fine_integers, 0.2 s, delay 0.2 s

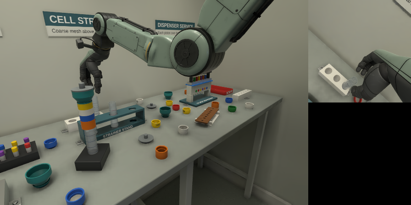R 772 -80 153, -1 0 -100, 98 -18 -1, 46, tips 19 24 149, 31 88 150, 8 89 150, -14 48 79. Base. Camera 186 356 320, 52 -79 -33, -84 -54 -3
77239,-7993,15274,-24032,-20107,106,4551,1949,2383,14852,3094,8825,14996,786,8864,14952,-1363,4817,7912,0,0,0

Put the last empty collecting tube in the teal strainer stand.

77928,-8219,14160,-24176,-20049,34,4583,1958,2319,14850,3017,8799,14992,782,8866,14948,-1364,4832,7966,3,0,0
